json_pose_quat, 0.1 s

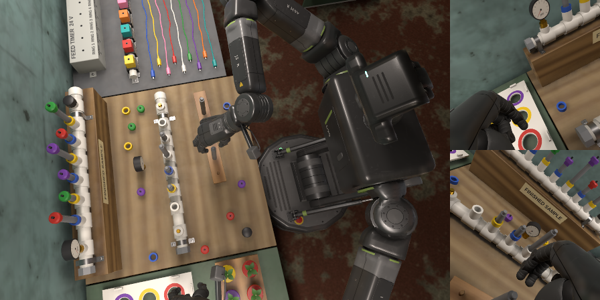R 446 -62 148, 0 0 -100, 100 0 0, 31, tips 14 24 124, 24 70 125, 6 70 125, -10 40 66, -22 39 60. L 575 303 163, 0 -24 -97, -100 0 0, 26, tips 15 -19 124, 15 -76 125, 6 -44 74, -10 -41 66, -21 -40 59. Base. Camera 464 193 991, -6 -27 -96, -98 19 0
{"right": {"position": [0.446, -0.062, 0.148], "rotation": [0.002, 0.707, 0.708, 0.001], "gripper": 0.031, "thumb": [0.014, 0.024, 0.124], "index": [0.024, 0.070, 0.125], "middle": [0.006, 0.070, 0.125], "ring": [-0.010, 0.040, 0.066], "little": [-0.022, 0.039, 0.060]}, "left": {"position": [0.575, 0.303, 0.163], "rotation": [0.087, 0.703, -0.701, 0.086], "gripper": 0.026, "thumb": [0.015, -0.019, 0.124], "index": [0.015, -0.076, 0.125], "middle": [0.006, -0.044, 0.074], "ring": [-0.010, -0.041, 0.066], "little": [-0.021, -0.040, 0.059]}, "base": [0.000, 0.000, 0.000]}

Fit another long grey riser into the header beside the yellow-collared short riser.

{"right": {"position": [0.446, -0.062, 0.127], "rotation": [0.002, 0.706, 0.708, 0.000], "gripper": 0.023, "thumb": [0.015, 0.029, 0.124], "index": [0.024, 0.067, 0.125], "middle": [0.006, 0.065, 0.125]}, "left": {"rotation": [0.086, 0.703, -0.701, 0.086], "index": [0.015, -0.075, 0.125], "little": [-0.021, -0.039, 0.059]}}
